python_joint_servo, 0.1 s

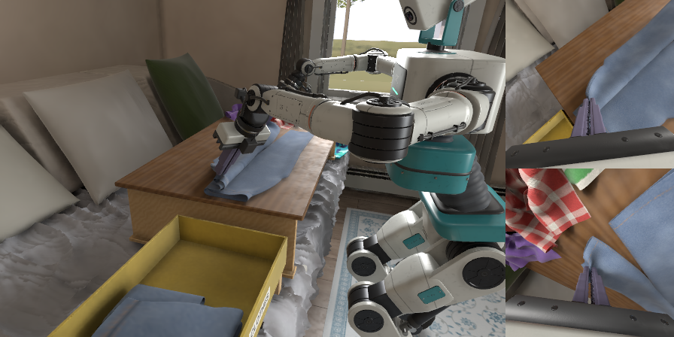R joints 95 74 -98 102 -93 50 -1, 569 -346 808, 54 24 -81, -49 87 -8, 6. L joints 92 57 -93 104 81 -55 8, 582 202 815, 48 -31 -82, -65 -76 -9, 3. Torso joints 204. Base. Camera 311 1032 1184, 20 -90 -39, -97 -23 2
right.servo_j([1.654, 1.284, -1.707, 1.784, -1.625, 0.881, -0.019])
right.gripper.move(0.006)
left.servo_j([1.599, 0.986, -1.615, 1.806, 1.410, -0.953, 0.144])
left.gripper.move(0.003)
torso.move(0.204)
base.move(0.000, 0.000, 0.000)

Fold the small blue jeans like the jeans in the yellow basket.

right.servo_j([1.645, 1.245, -1.733, 1.724, -1.579, 0.887, -0.050])
right.gripper.move(0.007)
left.servo_j([1.589, 0.974, -1.621, 1.784, 1.437, -0.966, 0.128])
left.gripper.move(0.002)
